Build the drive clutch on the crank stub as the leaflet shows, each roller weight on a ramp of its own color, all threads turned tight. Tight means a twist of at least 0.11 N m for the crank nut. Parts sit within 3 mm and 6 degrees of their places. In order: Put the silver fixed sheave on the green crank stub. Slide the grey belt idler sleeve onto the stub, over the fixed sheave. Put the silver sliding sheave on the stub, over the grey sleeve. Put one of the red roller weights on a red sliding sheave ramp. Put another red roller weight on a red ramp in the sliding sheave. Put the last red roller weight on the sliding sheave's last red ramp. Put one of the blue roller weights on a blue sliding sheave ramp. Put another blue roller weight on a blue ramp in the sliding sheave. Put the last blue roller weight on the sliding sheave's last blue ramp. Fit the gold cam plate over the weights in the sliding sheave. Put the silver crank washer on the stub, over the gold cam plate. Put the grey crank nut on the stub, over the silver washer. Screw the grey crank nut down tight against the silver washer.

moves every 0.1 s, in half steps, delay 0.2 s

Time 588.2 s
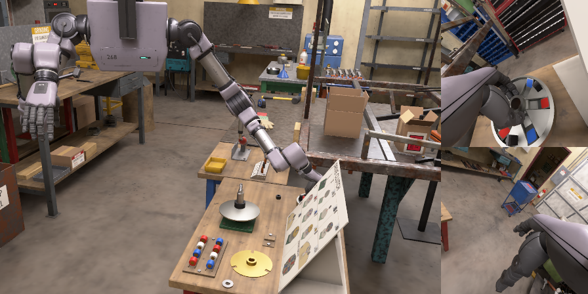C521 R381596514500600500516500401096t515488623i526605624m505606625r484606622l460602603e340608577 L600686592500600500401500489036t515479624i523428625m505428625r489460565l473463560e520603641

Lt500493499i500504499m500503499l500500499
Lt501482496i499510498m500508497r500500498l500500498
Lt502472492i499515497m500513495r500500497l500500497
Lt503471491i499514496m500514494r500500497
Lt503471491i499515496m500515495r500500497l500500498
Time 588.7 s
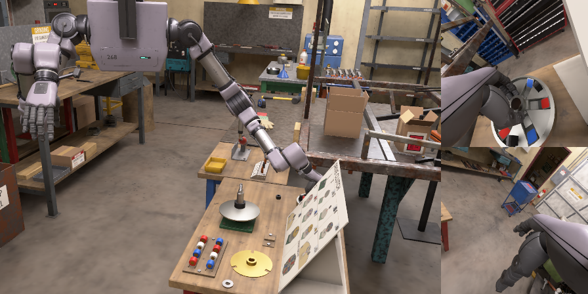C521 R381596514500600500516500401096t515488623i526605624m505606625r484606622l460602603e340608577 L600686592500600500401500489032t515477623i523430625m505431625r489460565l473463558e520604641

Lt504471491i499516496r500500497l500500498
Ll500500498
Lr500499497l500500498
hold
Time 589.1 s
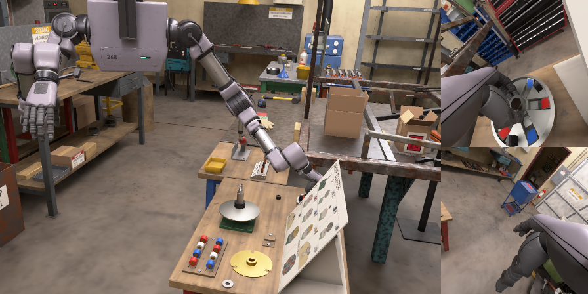C521 R381596514500600500516500401096t515488623i526605624m505606625r484606622l460602603e340608577 L600686592500600500401500489030t514476624i522431625m505431625r489460561l473463555e520604641

L500498500m500515494r500499497l500499498
L500494500
L500484500
L498470501r500499499l500499498
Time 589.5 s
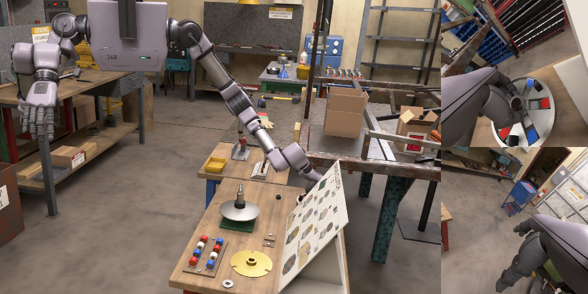C521 R381596514500600500516500401096t515488623i526605624m505606625r484606622l460602603e340608577 L600686592500600500401500489030t515476624i522431625m505432625r488459557l473462553e520603641

L487454506500502500500
L469442515500504500500
L453434522500506500500
L442426524500508500500
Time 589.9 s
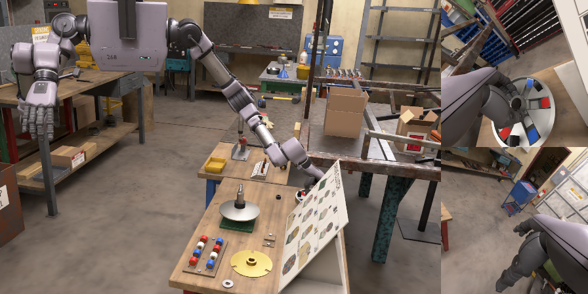C521 R381596514500600500516500401096t515488623i526605624m505606625r484606622l460602603e340608577 L597680593500600500401500489030t515476624i522431625m505432625r488458556l472461551e522602647

L438422518500508500500
L436426511501508502500
L442436501499508503500
L448446492499510503500
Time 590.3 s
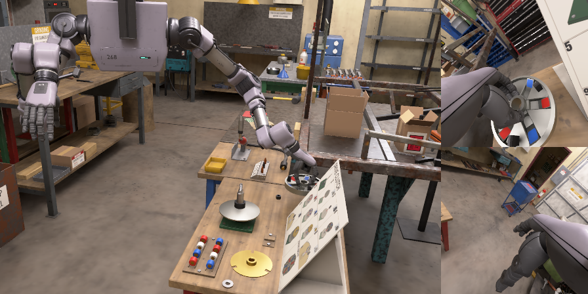C521 R381596514500600500516500401096t515488623i526605624m505606625r484606622l460602603e340608577 L585666598501600500400501494030t515476624i522431625m505432625r488458556l472461551e529589666

L455458476501512502500
L452466461501518502500
L445472445500526500500
L437472440500532500500
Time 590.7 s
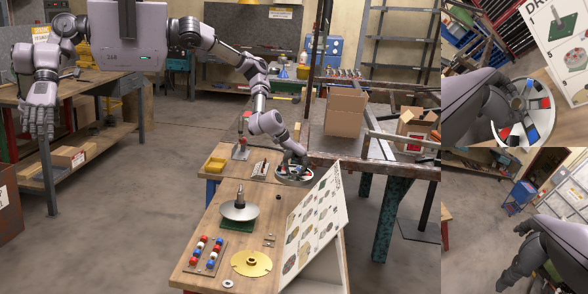C521 R381596514500600500516500401096t515488623i526605624m505606625r484606622l460602603e340608577 L575656596500600500400500502030t515476624i522431625m505432625r488458556l472461551e537574671

L430470437500536500500
L430466437498536501500
L426466438498538501500
L425468441500536500500
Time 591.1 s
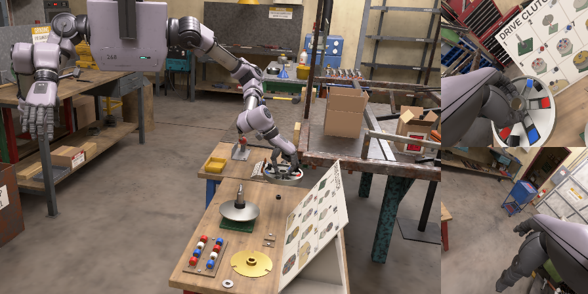C521 R381596514500600500516500401096t515488623i526605624m505606625r484606622l460602603e340608577 L561651584500600500403500525030t515476624i522431625m505432625r488458556l472461551e533582671

L422468443500536500500
L418468445498536501500
L421472453498534501500
L422476459500530500500
